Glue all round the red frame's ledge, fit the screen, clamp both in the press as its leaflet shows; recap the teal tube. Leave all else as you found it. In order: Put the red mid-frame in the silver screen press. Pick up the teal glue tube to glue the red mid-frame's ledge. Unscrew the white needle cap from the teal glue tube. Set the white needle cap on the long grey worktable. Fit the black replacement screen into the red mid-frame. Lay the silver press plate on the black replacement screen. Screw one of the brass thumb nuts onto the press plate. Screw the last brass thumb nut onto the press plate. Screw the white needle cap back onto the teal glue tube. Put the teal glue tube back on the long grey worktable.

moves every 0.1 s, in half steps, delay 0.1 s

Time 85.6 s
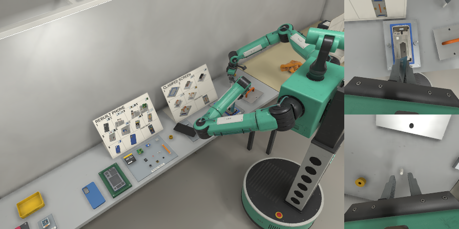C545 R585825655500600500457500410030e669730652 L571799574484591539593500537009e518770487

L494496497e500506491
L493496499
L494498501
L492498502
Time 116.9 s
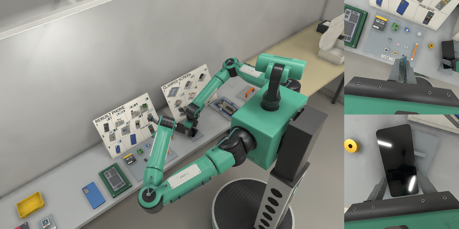C545 R496833539485599509550500587072e571746590 L453780481470591529570500571011e455746374

R504470503
R516464507499502503500
R532466516499506503500
R556474535500510500500
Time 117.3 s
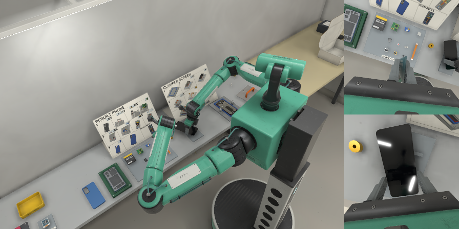C545 R497828540485598509550500586072e572744592 L453780481470591529570500571011e455746374

R578482548500512500500
R589488556500514500500e577482544
R591488556500514500500
R590490555499514498500
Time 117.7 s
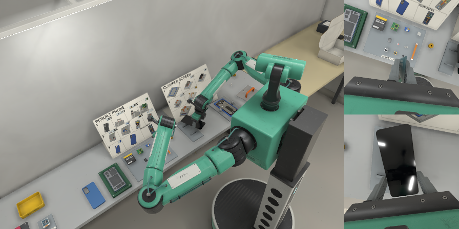C545 R512824549485598510558500582072e586740600 L454780481470591529570500571011e455746374

R592492554499514498500
R590490555502514499500e597486530
R591490556502516499500e598486523
R591490556500516500500e604488517
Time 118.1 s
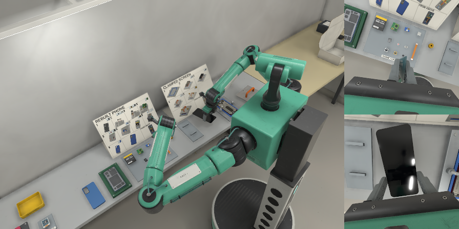C545 R531822560487598511566500575072e607737608 L453780481470591529570500571011e455746374

R590492555500514500500e608490513
R590490555500514500500e611492506
R590490555499514498500e613492496
R589490553500514500500e611490490
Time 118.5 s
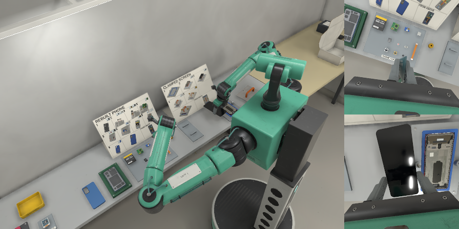C545 R550820572488598513574501567072e632735611 L454780481470591529570500571011e455746374

R583492550502514499500
R563494538502510499500
R539496524500506500500
R519496510
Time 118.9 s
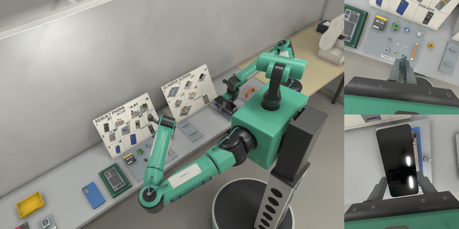C545 R567819583489598514580500560072e654734608 L454780481470591529570500571011e455746374

hold
R502498499
hold
hold
hold
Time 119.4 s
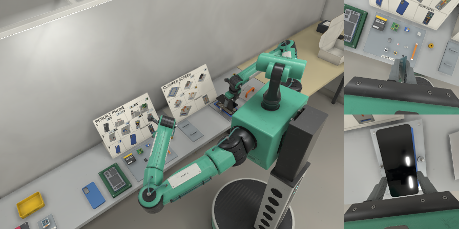C545 R570819584489598514581501559072e658734607 L454780481470591529570500571011e455746374

hold
R499500498
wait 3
R504506500
R506518499499502498500
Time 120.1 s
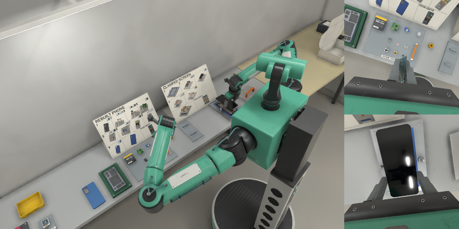C545 R569819584489598514581501559072e657734607 L454780481470591529570500571011e455746374

R506530499
R503538498
R502536499
R502528499
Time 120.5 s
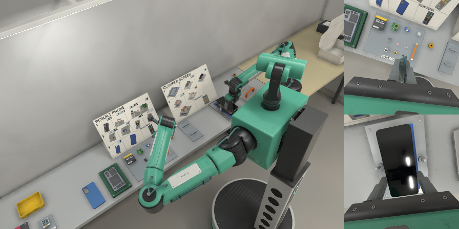C545 R570824584490599513581500559072e656736607 L454780481470591529570500571011e455746374

R502514499
hold
hold
hold
R503500501
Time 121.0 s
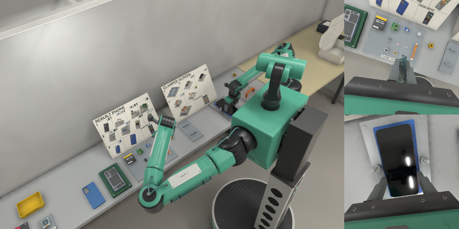C545 R570829584490599513581500559072e655738608 L454780481470591529570500571011e455746374

R503504501
R503506501
R500506500
R500506500
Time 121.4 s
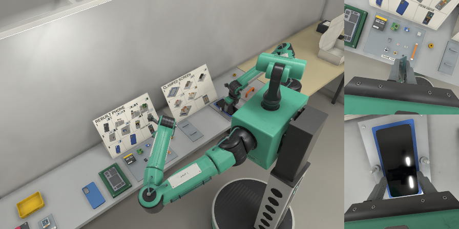C545 R570830584490599513581500559072e655739608 L454780481470591529570500571011e455746374

R501506497
R501506497e493494504
R502504499e492496502
R502498499e497504499
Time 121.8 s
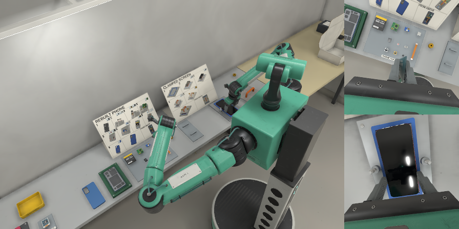C545 R570831584490599513581500559072e654739608 L454780481470591529570500571011e455746374

hold
hold
hold
hold
hold
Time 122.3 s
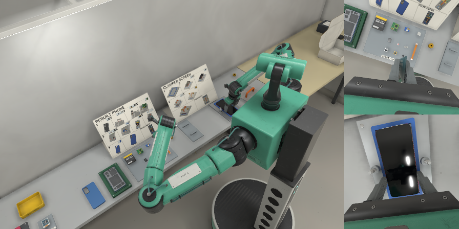C545 R570831584490599513581500558072e654739608 L454780481470591529570500571011e455746374

R502498499500500500508
hold
hold
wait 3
R502492499
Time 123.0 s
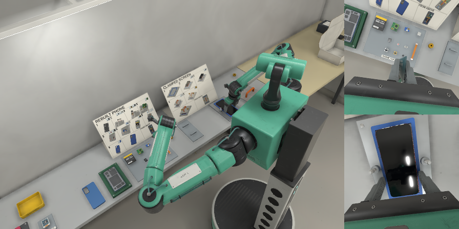C545 R570831584490599513581500558080e654739608 L454780481470591529570500571011e455746374

R502486499
R500482500
R499484503500500500497
R492490511
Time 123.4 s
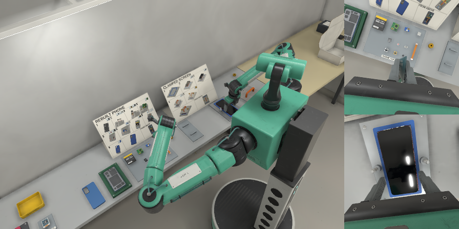C545 R570829584490599513581500559080e655738608 L454780481470591529570500571011e455746374

R487496519500500500497
R483498523
R483500523500500500497
R482502521
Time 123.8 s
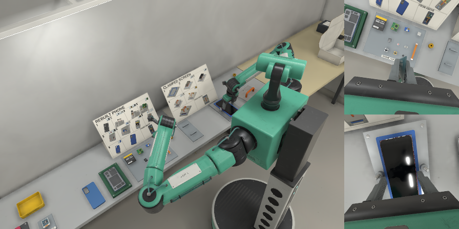C545 R567828589490599513581500559071e654738608 L454780481470591529570500571011e455746374

R484502520501498502497
R489508513
R497512506500500500497
hold
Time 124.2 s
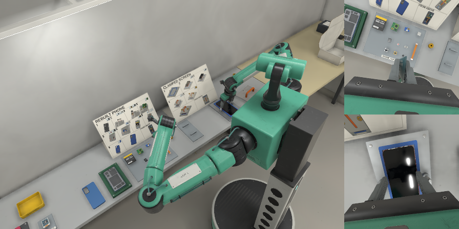C545 R564829592490599513581500559068e651738608 L454780481470591529570500571011e455746374

R502502499500500500497
hold
R502500499500500500497
hold
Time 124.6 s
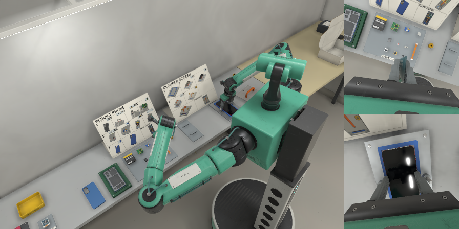C545 R564831593490599513581500559059e651739609 L454780481470591529570500571011e455746374

R502498499501500502497
hold
R502498499500500500497
hold
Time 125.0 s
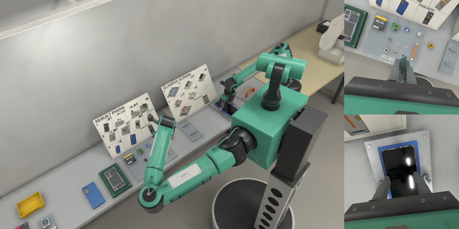C545 R564831593490599513581501559053e651739609 L454780481470591529570500571011e455746374

R502500499500500500497
R502502499
R502502499500500500497
R502502499
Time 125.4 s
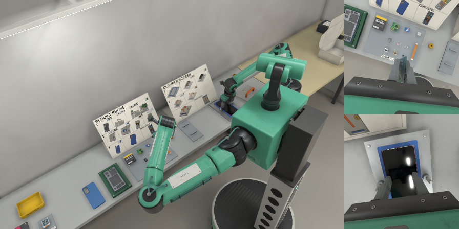C545 R564831593490599513581500559047e651739609 L454780481470591529570500571011e455746374

R502504499500500500497
hold
R503504498500500500497
hold
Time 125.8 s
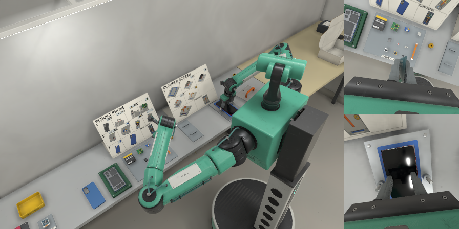C545 R564831593490599513581500559044e651739609 L454780481470591529570500571011e455746374

R506504499500500500497
hold
R506502499500500500497
R507502496
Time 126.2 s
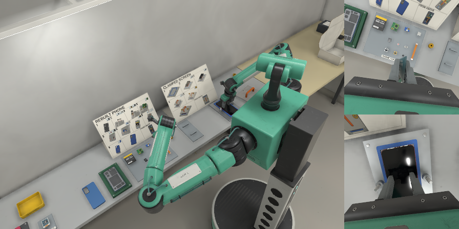C545 R564831593490599513581501559038e651739608 L454780481470591529570500571011e455746374

R507502496500500500497 L502498499
R509502495
R507502496500500500497
hold
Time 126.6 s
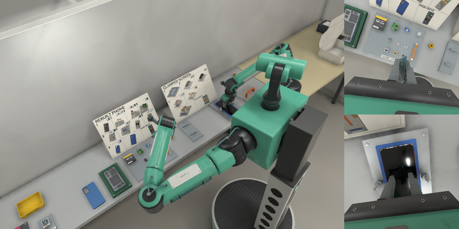C545 R565831592490599514581500559029e652739608 L453780481470591529570500571011e455746374

R505502497499500498497
hold
R503502498500500500497
hold
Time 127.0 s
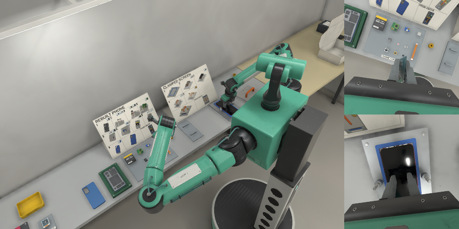C545 R565831592490599513581500559023e652739608 L453780481470591529570500571011e455746374

R503502498500500500497
hold
R503502498499500498497
hold
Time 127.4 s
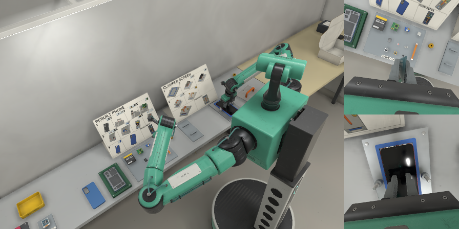C545 R565831592490599514581500559017e652739608 L454780481470591529570500571011e455746374

R503502498500500500497
hold
R502502499500500500497
hold
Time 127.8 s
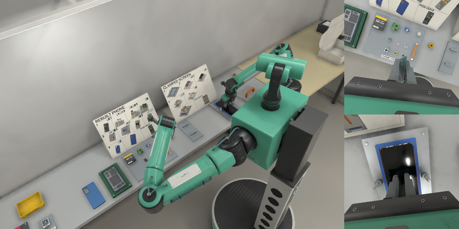C545 R565831592490599514581500559014e652739608 L454780481470591529570500571011e455746374

R502502499500500500497
hold
R503502501500500500497
hold
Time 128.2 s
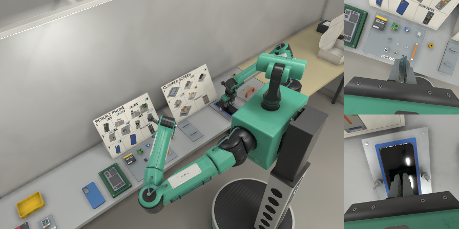C545 R565831592490599513581500559000e652739608 L454780481470591529570500571011e455746374

hold
R502486499
R503470501500502500507
R507458505501508502500
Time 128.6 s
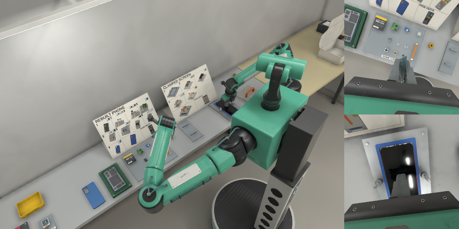C545 R565831592490599513581500559000e652739608 L453780481470591529570500571011e455746374

R518456511504514503522
R536460523506530503500
R553470537509548504518
R565480546511558503500e550492483
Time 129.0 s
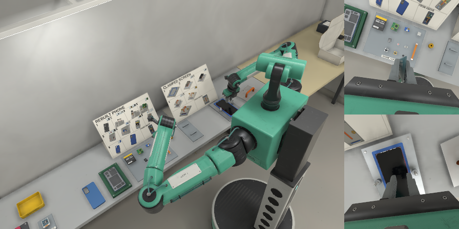C545 R571821596491598518590500544035e659736607 L454780481470591529570500571011e455746374

R569484549513560502500
R569486549514560501500
R570486548513562499500
R572486547514562497500
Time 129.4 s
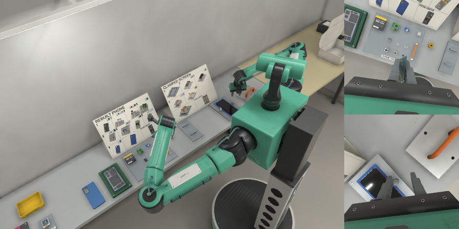C545 R583818605498596528600500507042e671736602 L454780481470591529570500571011e455746374

R574486546514562497500
R574484546514562497500
R571484545513560495500
R565486539512554493500
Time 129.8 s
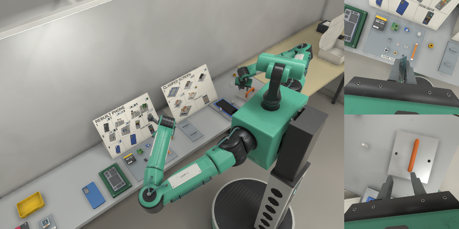C545 R601815616517592534590500456042e679736598 L454780481470591529570500571011e455746374

R557488532509548492500e506494499
R542492522506536494500
R526494513505522497500
R514496504
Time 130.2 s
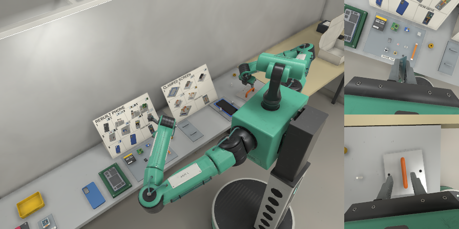C545 R611813622531590532573500431042e682735597 L454780481470591529570500571011e455746374

hold
R501498497500500500500
R499498498
R500500500
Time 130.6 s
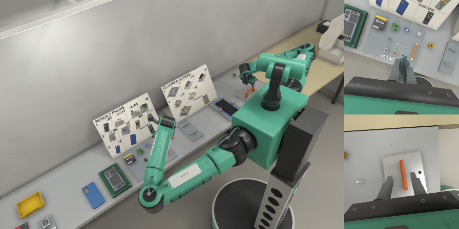C545 R613813623533589532570500428042e682736596 L454780481470591529570500571011e455746374

R505512502
R511526503
R514536504
R512542505
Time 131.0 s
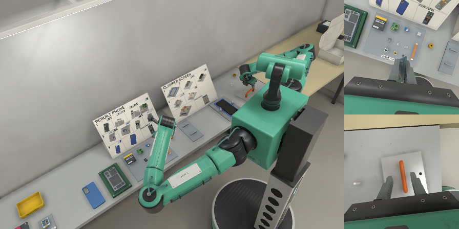C545 R613816624533589532570500428042e682736596 L454780481470591529570500571011e455746374

R508542502
R503536501
R501530497
R501524497
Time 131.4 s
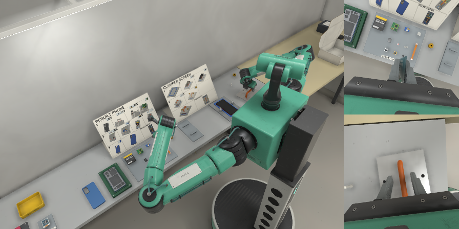C545 R615825625533589532570500428042e681738597 L454780481470591529570500571011e455746374

R501514497
hold
hold
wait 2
R502498499500500500460
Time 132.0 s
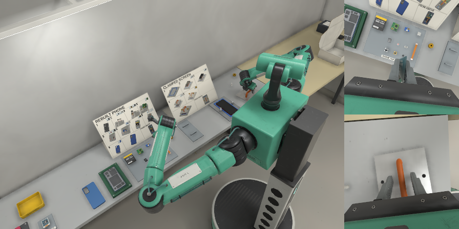C545 R615829625533589532570500428042e680739598 L454780481470591529570500571011e455746374

R502498499500500500460
R502498499500500500460
hold
hold
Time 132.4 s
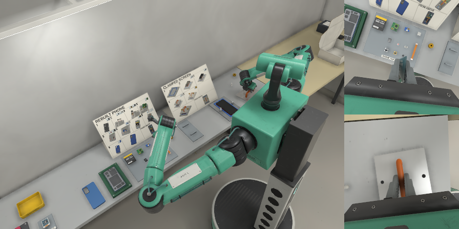C545 R615829625533589531570500428013e680739598 L454780481470591529570500571011e455746374

hold
R502496499
R502482499
R499466498
R495446496500496500500
R490430490500492500500
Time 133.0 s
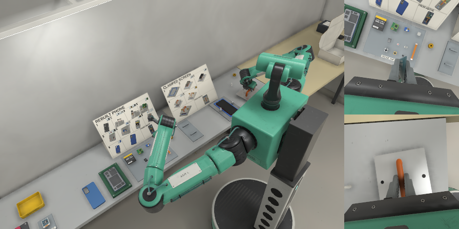C545 R615825625532589531570499429013e681738597 L454780481470591529570501571011e455746374

R476426477502480499500
R462430464502466499500e501486502
R446434452500450500500e496486505
R435438442501440502500e491488508
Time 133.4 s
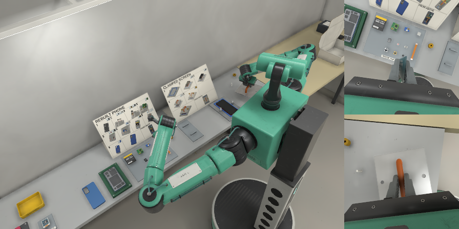C545 R610813621528589536580499440013e683736596 L454780481470591529570501571011e455746374

R430448436501436502500e480492509
R429460434500436500500e476490514
R428476433500434500500e464492518
R430490432500434500500e465494520
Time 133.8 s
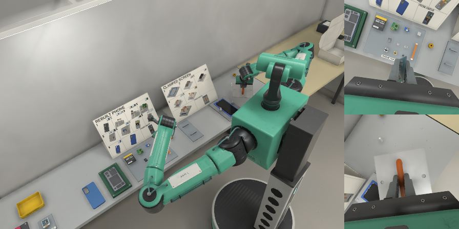C545 R596802608508589544598500482013e681734597 L454780481470591529570500571011e455746374

R430504432500436500500e455498523
R431516431500438500500e452502525
R436526435498440501500e450508521
R444530442498448501500e453508519
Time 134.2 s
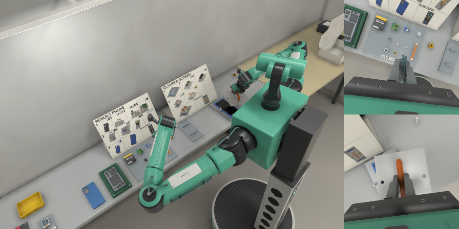C545 R578805592484589542593500536013e672733602 L454780481470591529570500571011e455746374

R461524455500462500500e462506514
R477514472500476500500e474506508
R490502487e489502504
Re497498502
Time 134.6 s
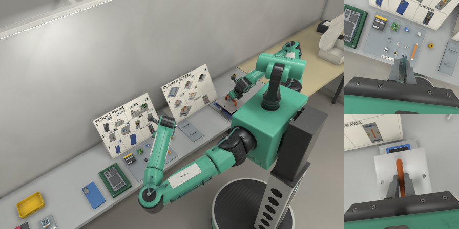C545 R571810585474589537582500557013e664735605 L454780481470591529570500571011e455746374

R503496496501500502500
hold
hold
R495496507500500500500
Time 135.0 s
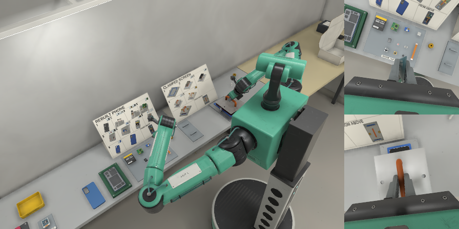C545 R570810584473589537581500558013e664735605 L454780481470591529570500571011e455746374

R489502518
R481508527
R475512530
R480512522501498502500
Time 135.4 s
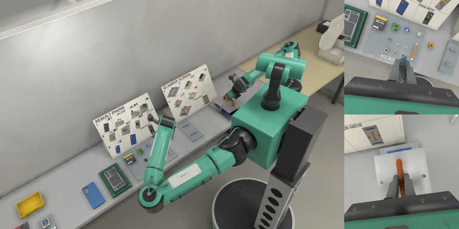C545 R567812589474589536581500558013e662736605 L454780481470591529570500571011e455746374

R493510508
R502504499
hold
hold
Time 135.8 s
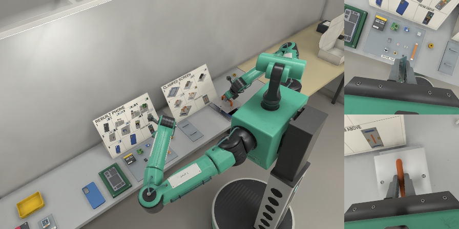C545 R565815592473589536581501559013e661737606 L454780481470591529570500571011e455746374

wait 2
R502496499
R502500499500502500500
R503504496
R503504496e492496502
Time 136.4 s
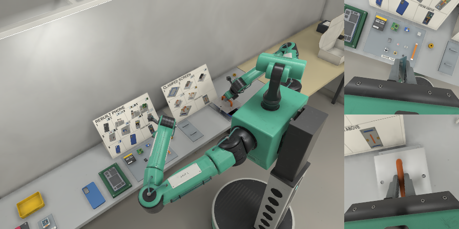C545 R565816592473589536581501559013e660737606 L454780481470591529570500571011e455746374

R503504496
R501502497
R501504497
R501504497
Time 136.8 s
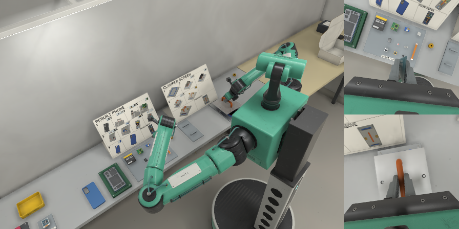C545 R565819592473589536581500558013e659737606 L454780481470591529570500571011e455745374

R503504496
R503504496
R501504497
R501504497
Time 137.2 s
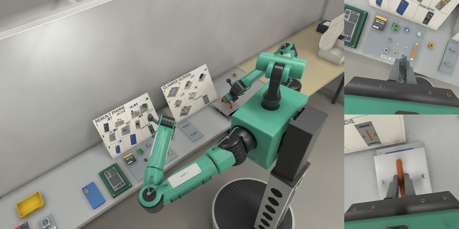C545 R565821592473589536581500558013e659738607 L454780481470591529570500571011e455745374

R501504497
R503504496
R503504496
R503508496
